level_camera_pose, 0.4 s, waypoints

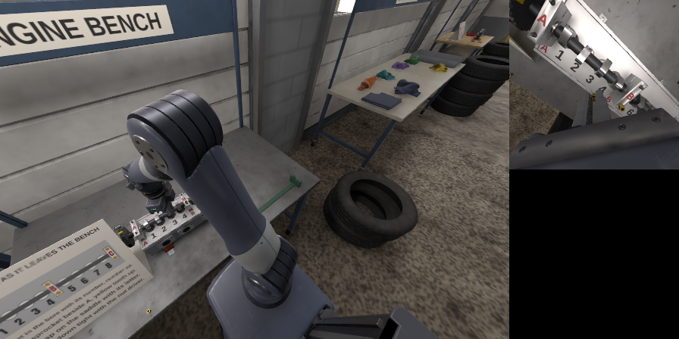R -325 589 322, 0 100 0, -13 0 99, 9. Base. Head -40 48. Camera 778, 0 74 67, 100 0 0
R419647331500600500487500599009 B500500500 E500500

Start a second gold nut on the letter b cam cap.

R420642351500600500425500566000 E501500
